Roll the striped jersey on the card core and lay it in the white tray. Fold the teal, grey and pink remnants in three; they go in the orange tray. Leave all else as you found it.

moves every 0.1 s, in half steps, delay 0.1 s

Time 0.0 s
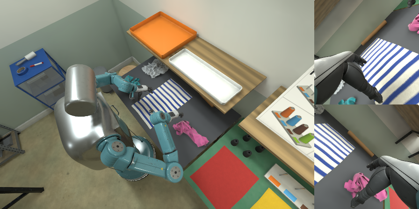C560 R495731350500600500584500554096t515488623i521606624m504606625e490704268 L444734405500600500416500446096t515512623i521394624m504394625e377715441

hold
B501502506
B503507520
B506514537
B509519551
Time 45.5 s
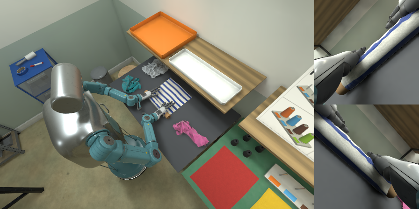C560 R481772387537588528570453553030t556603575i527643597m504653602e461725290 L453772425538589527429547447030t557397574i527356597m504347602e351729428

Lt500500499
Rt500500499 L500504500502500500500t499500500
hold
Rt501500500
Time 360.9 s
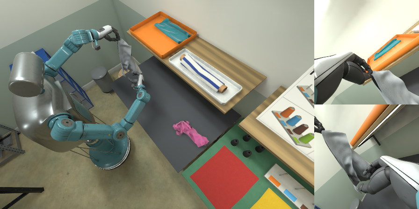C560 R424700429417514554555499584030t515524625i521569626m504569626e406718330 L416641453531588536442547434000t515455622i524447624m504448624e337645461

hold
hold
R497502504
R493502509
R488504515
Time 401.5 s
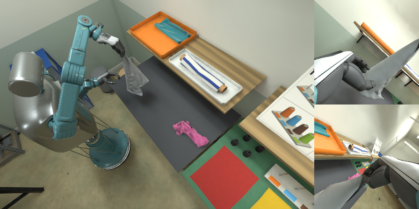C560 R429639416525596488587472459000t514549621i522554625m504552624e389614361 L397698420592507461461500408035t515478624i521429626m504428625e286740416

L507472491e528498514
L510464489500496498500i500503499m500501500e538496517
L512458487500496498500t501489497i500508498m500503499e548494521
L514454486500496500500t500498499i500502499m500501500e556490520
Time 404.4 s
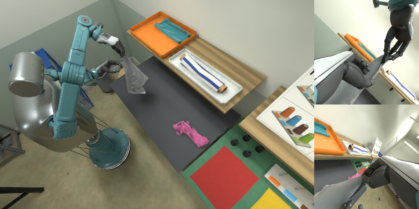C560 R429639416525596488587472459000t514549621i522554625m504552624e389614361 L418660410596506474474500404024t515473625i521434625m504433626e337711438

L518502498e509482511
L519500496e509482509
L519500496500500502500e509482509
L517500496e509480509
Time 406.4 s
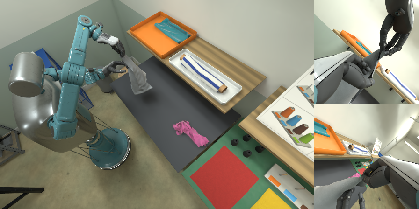C560 R429639416525596488587472459000t514549621i522554625m504552624e389614361 L428660409596507474474500403024t515473625i521434625m504433626e341701443

hold
hold
hold
hold
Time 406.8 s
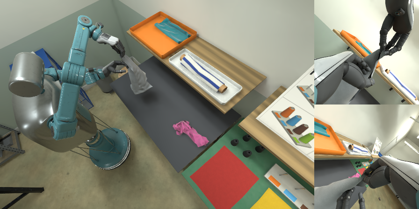C560 R429639416525596488587472459000t514549621i522554625m504552624e389614361 L428660409596507474474500403024t515473625i521434625m504433626e341701443

hold
hold
hold
hold
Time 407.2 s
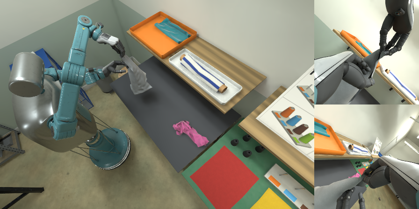C560 R429639416525596488587472459000t514549621i522554625m504552624e389614361 L428660409596507474474500403024t515473625i521434625m504433626e341701443

hold
hold
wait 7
L494500499e499496506
L486500498e498492512
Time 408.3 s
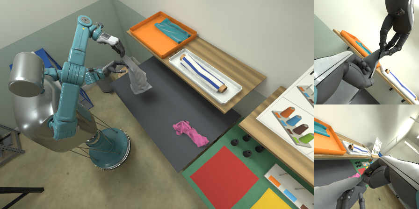C560 R429639416525596488587472459000t514549621i522554625m504552624e389614361 L427660409596507474474500403024t515473625i521434625m504433626e341701444

L478498497e498490516
L474496497e498490516
L474496499e496494514
L473494502
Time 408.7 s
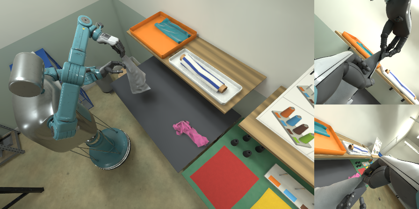C560 R429639416525596488587472459000t514549621i522554625m504552624e389614361 L422660408596507474474500403024t515473625i521434625m504433626e341699447

L475486505
L479480509
L482474512
L487474510
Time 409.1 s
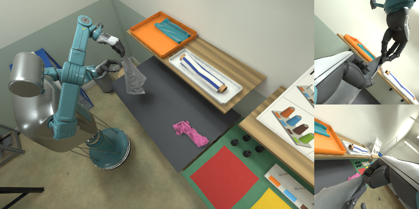C560 R429639416525596488587472459000t514549621i522554625m504552624e389614361 L417656410596507474474500403024t515473625i521434625m504433626e340698448

L495474509
L505478509
L509484507e505484505
L509488505
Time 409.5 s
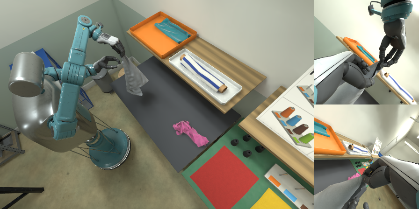C560 R429639416525596488587472459000t514549621i522554625m504552624e389614361 L417651411596507474474500403024t515473625i521434625m504433626e341695449

hold
hold
L502500500
hold
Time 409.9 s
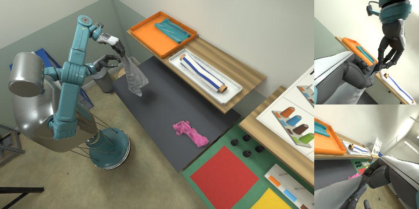C560 R429639416525596488587472459000t514549621i522554625m504552624e389614361 L418650412596507474474500403024t515473625i521434625m504433626e342694449

hold
hold
hold
hold
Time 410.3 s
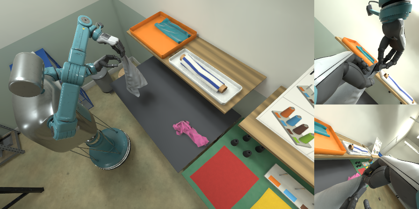C560 R429639416525596488587472459000t514549621i522554625m504552624e389614361 L418650412596507474474500403024t515473625i521434625m504433626e342694449

hold
hold
hold
hold
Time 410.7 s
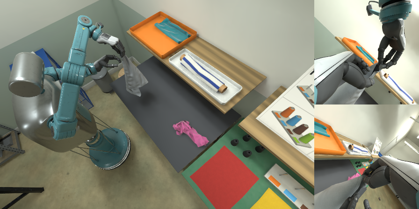C560 R429639416525596488587472459000t514549621i522554625m504552624e389614361 L418650412596507474474500403024t515473625i521434625m504433626e342694449

hold
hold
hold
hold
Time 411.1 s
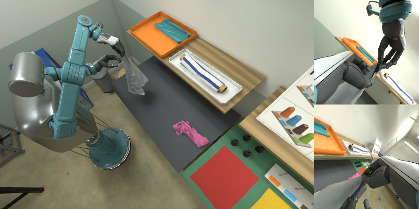C560 R429639416525596488587472459000t514549621i522554625m504552624e389614361 L418651412596507474474500403024t515473625i521434625m504433626e342694449

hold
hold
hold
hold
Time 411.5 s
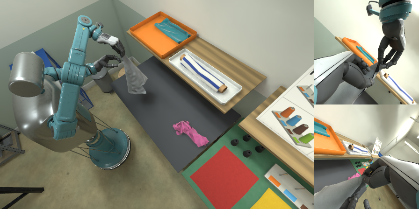C560 R429639416525596488587472459000t514549621i522554625m504552624e389614361 L418651412596507474474500403024t515473625i521434625m504433626e342694449

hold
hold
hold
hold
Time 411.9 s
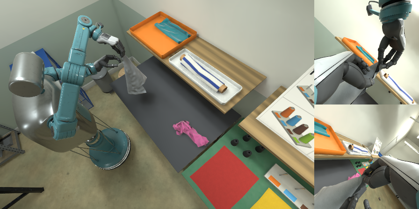C560 R429639416525596488587472459000t514549621i522554625m504552624e389614361 L418651412596507474474500403024t515473625i521434625m504433626e342694449

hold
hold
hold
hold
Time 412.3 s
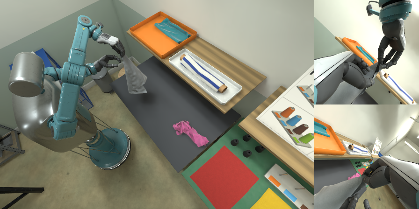C560 R429639416525596488587472459000t514549621i522554625m504552624e389614361 L418650412596507474474500403024t515473625i521434625m504433626e342694449

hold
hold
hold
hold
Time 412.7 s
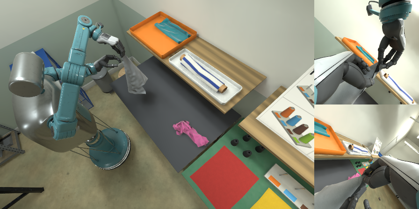C560 R429639416525596488587472459000t514549621i522554625m504552624e389614361 L418650412596507474474500403024t515473625i521434625m504433626e342694449

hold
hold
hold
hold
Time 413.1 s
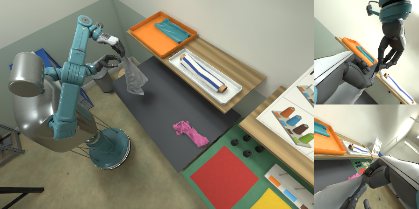C560 R429639416525596488587472459000t514549621i522554625m504552624e389614361 L418651412596507474474500403024t515473625i521434625m504433626e342694449

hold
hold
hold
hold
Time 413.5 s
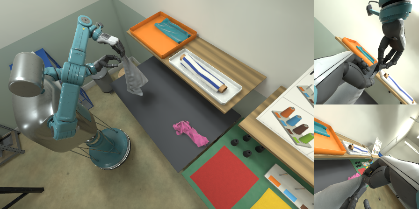C560 R429639416525596488587472459000t514549621i522554625m504552624e389614361 L418651412596507474474500403024t515473625i521434625m504433626e342694449

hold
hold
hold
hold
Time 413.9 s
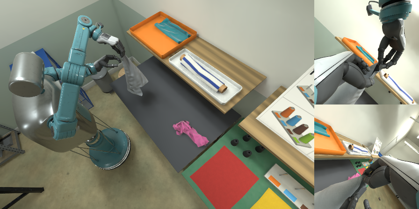C560 R429639416525596488587472459000t514549621i522554625m504552624e389614361 L418650412596507474474500403024t515473625i521434625m504433626e342694449

L502498502500498498500
L506494503
L510490501500496500500
L512490500500496500500
L515492496500494500500e511482495
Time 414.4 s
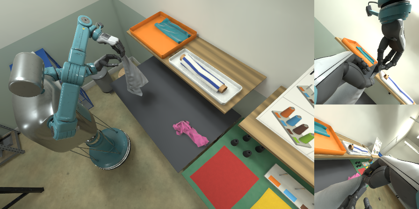C560 R429639416525596488587472459000t514549621i522554625m504552624e389614361 L420649412597506476476500403024t515473625i521434625m504433626e343693448

L517496494500494500500e510478497
L517500490500494500500e513476496
L518500486500496500500e513478494
L516500484e513478492
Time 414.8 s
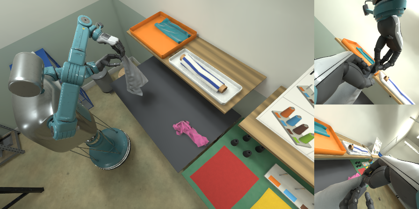C560 R429639416525596488587472459000t514549621i522554625m504552624e389614361 L423649411598506480480500402024t515473625i521434625m504433626e346688447

L516500486500498500500e511480493
L516500488e509480495
L514500488e506482497
L510502489e506482501
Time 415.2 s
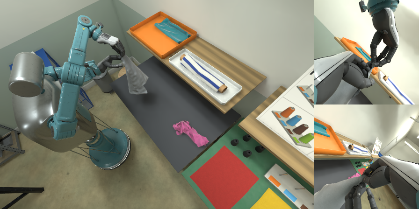C560 R429639416525596488587472459000t514549621i522554625m504552624e389614361 L427648408598506481481500402024t515473625i521434625m504433626e348684446

L507502493e504484503
hold
hold
hold
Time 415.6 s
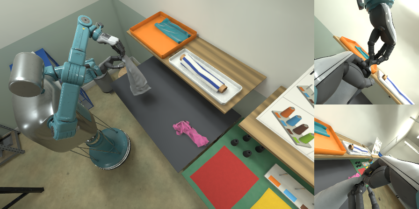C560 R429639416525596488587472459000t514549621i522554625m504552624e389614361 L428649407598506481481500402024t515473625i521434625m504433626e348682446

hold
hold
hold
hold
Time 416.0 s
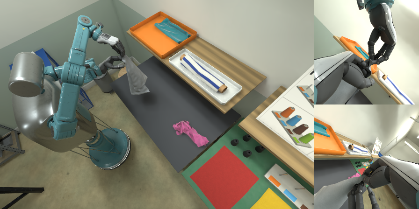C560 R429639416525596488587472459000t514549621i522554625m504552624e389614361 L428649407598506481481500402024t515473625i521434625m504433626e348682446

hold
hold
hold
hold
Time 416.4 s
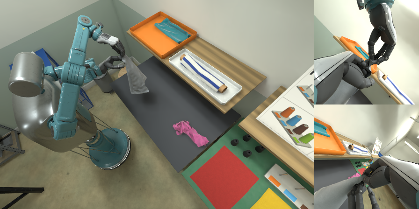C560 R429639416525596488587472459000t514549621i522554625m504552624e389614361 L428649407598506481481500402024t515473625i521434625m504433626e348682446

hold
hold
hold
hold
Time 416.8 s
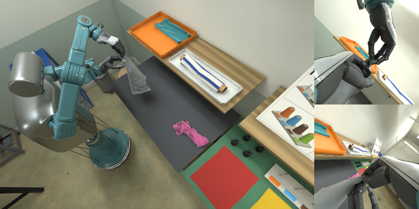C560 R429639416525596488587472459000t514549621i522554625m504552624e389614361 L428649407598506481481500402024t515473625i521434625m504433626e348682446

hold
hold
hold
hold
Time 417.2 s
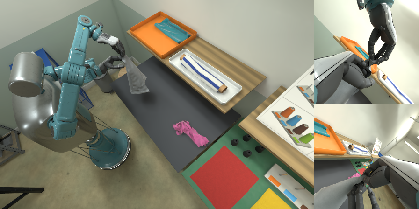C560 R429639416525596488587472459000t514549621i522554625m504552624e389614361 L428649407598506481481500402024t515473625i521434625m504433626e348682446

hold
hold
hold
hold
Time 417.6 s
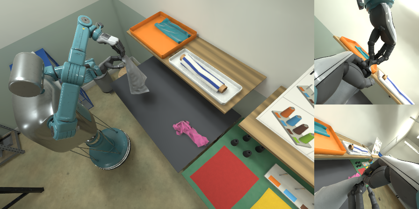C560 R429639416525596488587472459000t514549621i522554625m504552624e389614361 L428649407598506481481500402024t515473625i521434625m504433626e348682446

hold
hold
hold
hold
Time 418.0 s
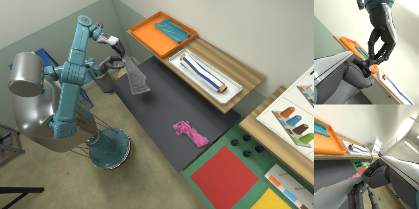C560 R429639416525596488587472459000t514549621i522554625m504552624e389614361 L428649407598506481481500402024t515473625i521434625m504433626e348682446

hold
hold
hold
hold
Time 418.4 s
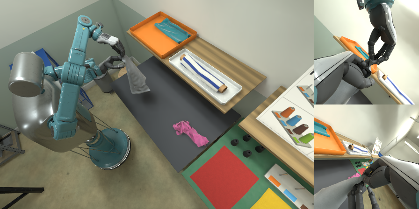C560 R429639416525596488587472459000t514549621i522554625m504552624e389614361 L428649407598506481481500402024t515473625i521434625m504433626e348682446

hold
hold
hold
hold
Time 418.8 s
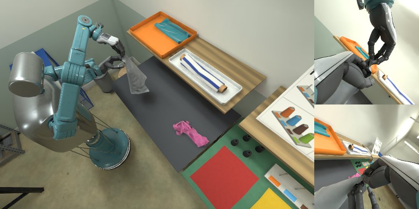C560 R429639416525596488587472459000t514549621i522554625m504552624e389614361 L428649407598506481481500402024t515473625i521434625m504433626e348682446

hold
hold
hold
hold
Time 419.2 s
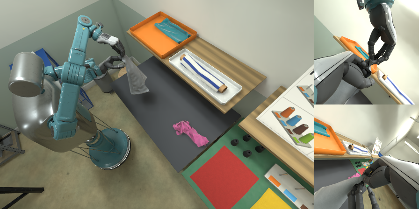C560 R429639416525596488587472459000t514549621i522554625m504552624e389614361 L428649407598506481481500402024t515473625i521434625m504433626e348682446

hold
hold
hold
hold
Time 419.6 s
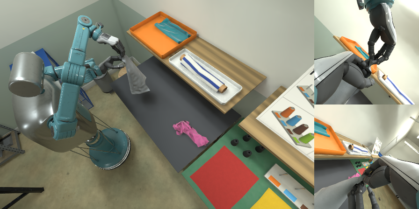C560 R429639416525596488587472459000t514549621i522554625m504552624e389614361 L428649407598506481481500402024t515473625i521434625m504433626e348682446

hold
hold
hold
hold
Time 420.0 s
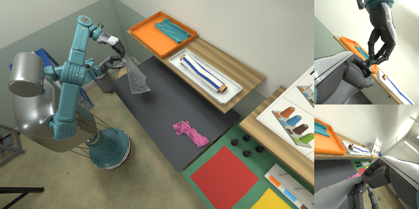C560 R429639416525596488587472459000t514549621i522554625m504552624e389614361 L428649407598506481481500402024t515473625i521434625m504433626e348682446

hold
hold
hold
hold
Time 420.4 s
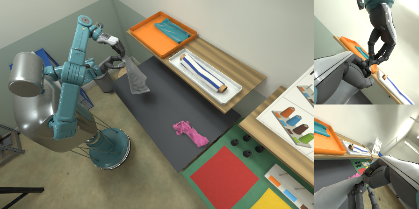C560 R429639416525596488587472459000t514549621i522554625m504552624e389614361 L428649407598506481481500402024t515473625i521434625m504433626e348682446

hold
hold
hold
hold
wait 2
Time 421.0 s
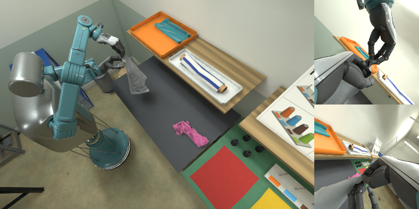C560 R429639416525596488587472459000t514549621i522554625m504552624e389614361 L428649407598506481481500402024t515473625i521434625m504433626e348682446

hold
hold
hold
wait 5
L500504498e499496504
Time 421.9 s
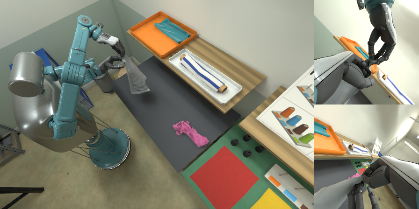C560 R429639416525596488587472459000t514549621i522554625m504552624e389614361 L428649407598506481481500402024t515473625i521434625m504433626e348682446

L501510496e499492506
L503518496e497492508
L503522494500502502500e497494510
L503526494e496494512
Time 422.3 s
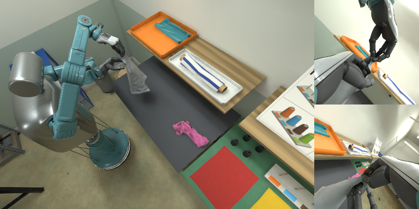C560 R429639416525596488587472459000t514549621i522554625m504552624e389614361 L429652406598507481481500402024t515473625i521434625m504433626e348681448

L501530494500502500500e495502509
L501530496500502500500
L499530496
L501532496500502500500
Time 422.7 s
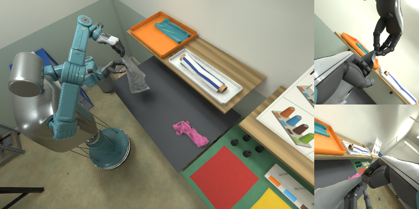C560 R429639416525596488587472459000t514549621i522554625m504552624e389614361 L429658405598507479479500402024t515473625i521434625m504433626e347682449

L501532496e492530497
L501532496e491540493
L499530496e491534493
L498530498500502502500
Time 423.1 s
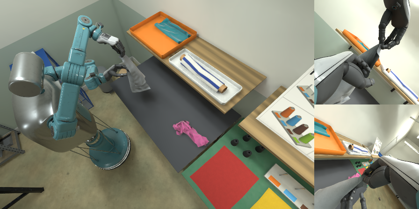C560 R429639416525596488587472459000t514549621i522554625m504552624e389614361 L429665404597507479479500402024t515473625i521434625m504433626e345689447

L498530498
L498530498
L498526500e492526497
L500520500
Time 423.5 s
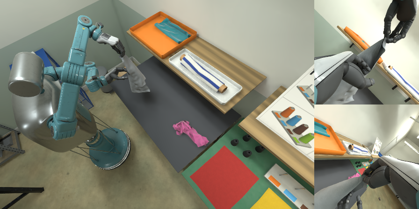C560 R429639416525596488587472459000t514549621i522554625m504552624e389614361 L428671404597507478478500403024t515473625i521434625m504433626e343694447

L500514500
hold
hold
L500502500
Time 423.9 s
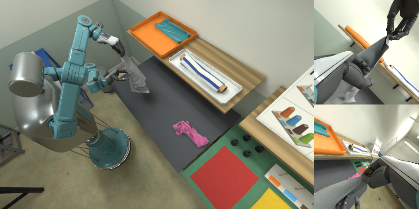C560 R429639416525596488587472459000t514549621i522554625m504552624e389614361 L428673404597507478478500403024t515473625i521434625m504433626e343695447

L500502500
hold
hold
hold
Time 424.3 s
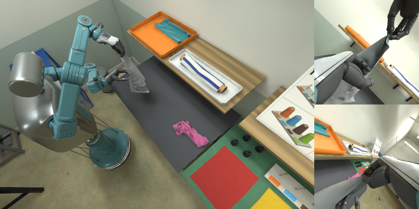C560 R429639416525596488587472459000t514549621i522554625m504552624e389614361 L428673404597507478478500403024t515473625i521434625m504433626e342695447

hold
hold
hold
hold
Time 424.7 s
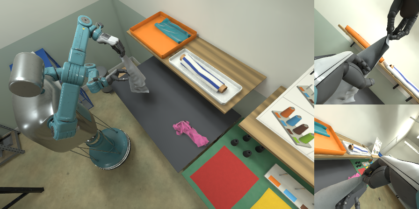C560 R429639416525596488587472459000t514549621i522554625m504552624e389614361 L428673404597507478478500403024t515473625i521434625m504433626e343695447

hold
hold
hold
hold
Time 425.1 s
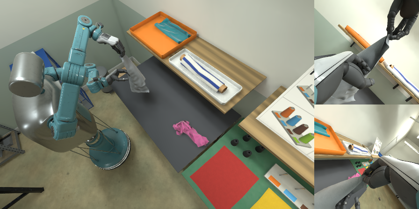C560 R429639416525596488587472459000t514549621i522554625m504552624e389614361 L428673404597507478478500403024t515473625i521434625m504433626e343695447

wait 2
L500500498500498498500
L502502498500492498500
L503506496500488500500e513494482
L504508497500484500500e517486478
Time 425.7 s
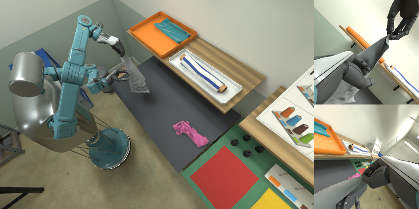C560 R429639416525596488587472459000t514549621i522554625m504552624e389614361 L429674404598507482482500402024t515473625i521434625m504433626e344695445

L504510497500480500500e520482474
L504512497500478500500e520488468
L505512495502478500500e517496464
L505514495500480500500e515500462
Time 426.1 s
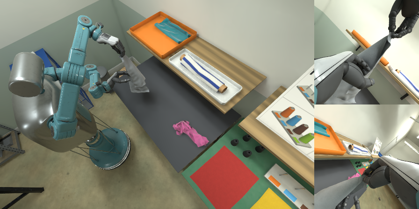C560 R429639416525596488587472459000t514549621i522554625m504552624e389614361 L430676403600507497497500400024t515473625i521434625m504433626e348693439

L505516495500480500500
L506518497500482500500
L506520497500482500500
L506520497500482500500e503512460
